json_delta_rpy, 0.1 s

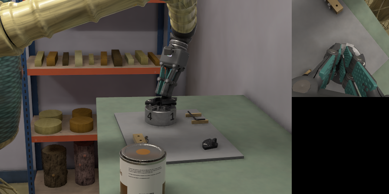R 659 53 126, -34 -25 -91, -57 82 -1, 9. Base. Camera 300 -1291 517, 21 94 -29, 98 -21 2

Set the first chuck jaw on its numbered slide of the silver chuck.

{"arm": {"position": {"x": -0.5, "y": -0.4, "z": -2.7}, "rotation": {"roll": -0.2, "pitch": -0.1, "yaw": 0.0}, "grip": 0.06}}
